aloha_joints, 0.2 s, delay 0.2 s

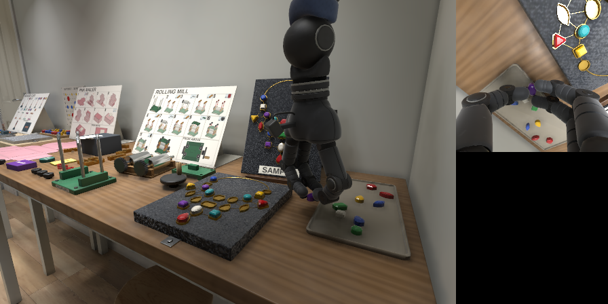R joints 4 99 -116 109 22 -16 96, -115 -770 47, -3 -11 -99, 97 -23 0, 5, tips 0 -16 158, 15 13 161, -15 10 160. Torso joints 946. Base. Camera -388 -424 228, 84 -50 -23, -51 -86 -1
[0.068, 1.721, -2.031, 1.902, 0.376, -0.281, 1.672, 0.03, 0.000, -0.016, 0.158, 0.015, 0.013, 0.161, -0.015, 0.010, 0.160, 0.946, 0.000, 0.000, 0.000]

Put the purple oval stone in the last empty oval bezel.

[0.093, 1.729, -1.927, 2.055, 0.294, -0.426, 1.372, 0.00, 0.000, -0.010, 0.155, 0.015, 0.007, 0.157, -0.015, 0.007, 0.158, 0.946, 0.000, 0.000, 0.000]
